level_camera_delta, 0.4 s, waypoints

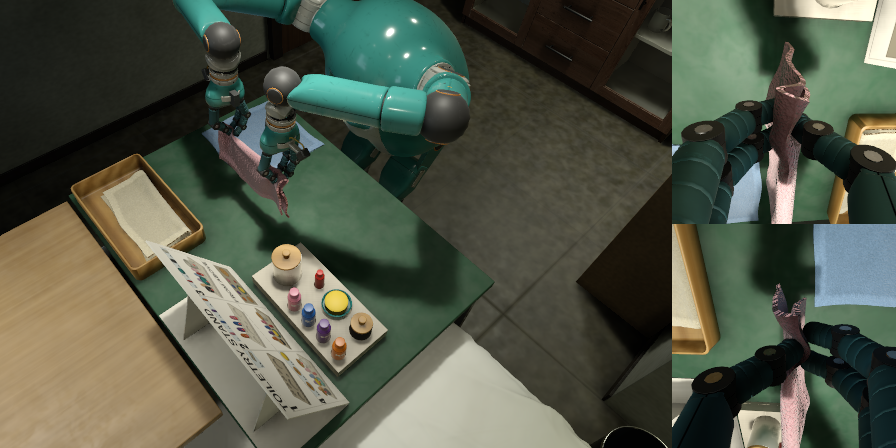R -215 854 871, -7 99 -7, 73 10 67, 0, tips 0 5 142, 12 21 146, -12 19 145. L -87 853 739, -8 99 -7, -74 -10 -66, 0, tips 0 10 146, 12 -6 147, -12 -5 148. Base. Camera 1057, 4 81 58, 100 -5 0

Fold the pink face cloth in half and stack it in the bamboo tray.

R431498498490500511500t500512492i500486495m500489496 L431498496490500511500t500476487i500517491m500521489 B500500500
